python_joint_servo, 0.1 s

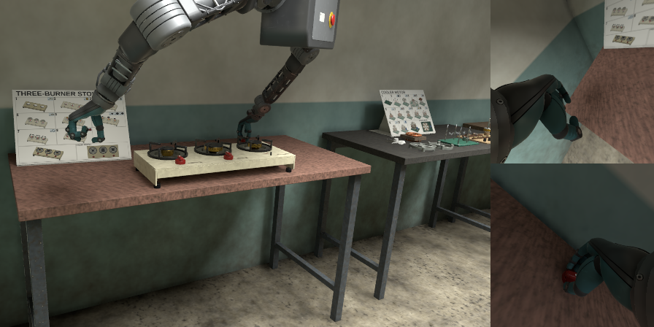R joints 26 61 -74 53 27 -8 75, 443 -634 17, 1 0 -100, 90 -44 0, 28, tips 15 25 124, 24 67 125, 6 70 125, -10 40 64. L joints 28 70 -62 106 21 -53 82, 487 399 177, 0 -1 -100, -92 -39 0, 18, tips 17 -24 106, 17 -71 107, 6 -43 74, -10 -40 66. Torso joints 587. Base. Camera -439 1311 490, 39 -88 -27, -90 -42 6
right.servo_j([0.453, 1.063, -1.283, 0.926, 0.476, -0.139, 1.307])
right.gripper.move(0.028)
right.move_thumb(0.015, 0.025, 0.124)
right.move_index(0.024, 0.067, 0.125)
right.move_middle(0.006, 0.070, 0.125)
right.move_ring(-0.010, 0.040, 0.064)
left.servo_j([0.490, 1.224, -1.084, 1.858, 0.367, -0.920, 1.428])
left.gripper.move(0.018)
left.move_thumb(0.017, -0.024, 0.106)
left.move_index(0.017, -0.071, 0.107)
left.move_middle(0.006, -0.043, 0.074)
left.move_ring(-0.010, -0.040, 0.066)
torso.move(0.587)
base.move(0.000, 0.000, 0.000)

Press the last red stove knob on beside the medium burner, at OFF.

right.servo_j([0.450, 1.114, -1.273, 1.002, 0.479, -0.170, 1.310])
right.gripper.move(0.013)
right.move_thumb(0.017, 0.049, 0.117)
right.move_index(0.022, 0.055, 0.121)
right.move_middle(0.006, 0.057, 0.121)
right.move_ring(-0.010, 0.040, 0.061)
left.servo_j([0.490, 1.223, -1.084, 1.858, 0.366, -0.921, 1.428])
left.gripper.move(0.019)
